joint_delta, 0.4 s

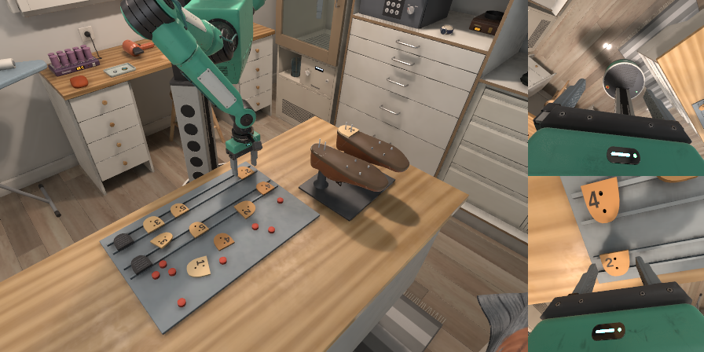R joints 16 124 -68 139 -103 35 71, 198 -495 49, 0 0 -100, -66 -75 0, 72. L joints 121 45 -89 119 -59 100 -104, 416 184 371, 0 0 -100, 0 -100 0, 110. Torso joints 634. Base. Camera 376 -1391 797, -9 75 -65, 99 12 0

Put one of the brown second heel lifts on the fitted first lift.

R499468488490455505534500 B500500500
